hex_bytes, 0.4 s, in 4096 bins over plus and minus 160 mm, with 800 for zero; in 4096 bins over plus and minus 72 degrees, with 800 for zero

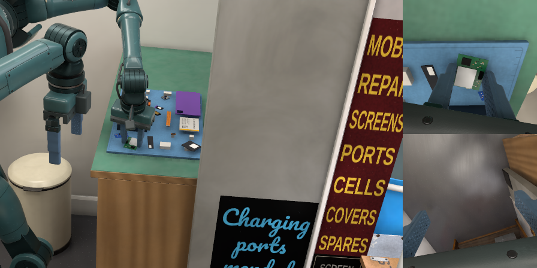R -204 618 1033, 0 100 0, 16 0 99, 110. L -107 853 1469, 0 97 24, -97 -6 22, 34. Base. Camera 880, 5 48 87, 99 -10 0

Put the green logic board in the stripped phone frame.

8008008008008008000008008007B1800800800C2F800800800
